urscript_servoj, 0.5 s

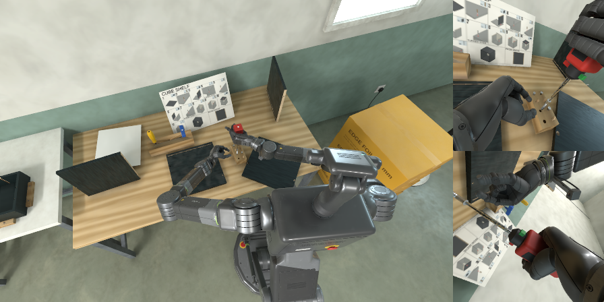R joints 54 5 -81 83 -32 -25 -4, 539 207 1014, 97 23 -3, -23 97 -1, 0, tips 15 34 120, 21 52 123, 5 44 119, -12 48 121, -28 98 106. L joints 37 63 -73 92 13 3 117, 486 248 854, 18 -80 -57, -98 -22 0, 8, tips 15 -30 124, 15 -63 125, 6 -43 75, -10 -40 66, -22 -39 60. Torso joints 357. Base. Camera -202 303 2033, 51 -3 -86, -9 -100 -2
servoj([0.9425, 0.0789, -1.4083, 1.4426, -0.5556, -0.4332, -0.0699]) # right
rq_move(255) # right
set_thumb([0.015, 0.034, 0.120]) # right
set_index([0.021, 0.052, 0.123]) # right
set_middle([0.005, 0.044, 0.119]) # right
set_ring([-0.012, 0.048, 0.121]) # right
set_little([-0.028, 0.098, 0.106]) # right
servoj([0.6508, 1.1064, -1.2669, 1.6041, 0.2336, 0.0583, 2.0391]) # left
rq_move(235) # left
set_thumb([0.015, -0.030, 0.124]) # left
set_index([0.015, -0.063, 0.125]) # left
set_middle([0.006, -0.043, 0.075]) # left
set_ring([-0.010, -0.040, 0.066]) # left
set_little([-0.022, -0.039, 0.060]) # left
set_torso([0.357])
set_base([0.000, 0.000, 0.0000])

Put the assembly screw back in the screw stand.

servoj([0.9200, 0.0721, -1.3946, 1.4136, -0.5783, -0.4066, -0.0583]) # right
set_thumb([0.018, 0.065, 0.107]) # right
set_index([0.019, 0.026, 0.109]) # right
set_middle([0.005, 0.043, 0.119]) # right
set_ring([-0.012, 0.046, 0.120]) # right
set_little([-0.029, 0.100, 0.105]) # right
servoj([0.6500, 1.1066, -1.2662, 1.6045, 0.2335, 0.0582, 2.0388]) # left
rq_move(231) # left
set_thumb([0.015, -0.029, 0.125]) # left
set_index([0.015, -0.064, 0.126]) # left
set_ring([-0.010, -0.041, 0.066]) # left
set_little([-0.021, -0.040, 0.060]) # left
set_base([0.000, 0.000, -0.0002])
